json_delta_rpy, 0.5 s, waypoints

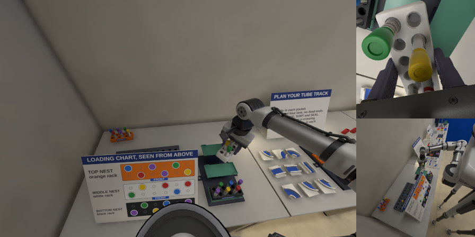R 603 -196 984, 1 1 -100, 67 74 1, 49. Base. Camera 253 8 1464, 74 7 -67, 9 -100 0

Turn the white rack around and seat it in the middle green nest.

{"arm": {"position": {"x": -49.6, "y": 23.5, "z": -44.8}, "rotation": {"roll": 0.2, "pitch": 0.6, "yaw": -31.9}, "grip": 0.37}, "base": {"forward": -0.2, "left": -0.1, "turn_left": 0.0}}
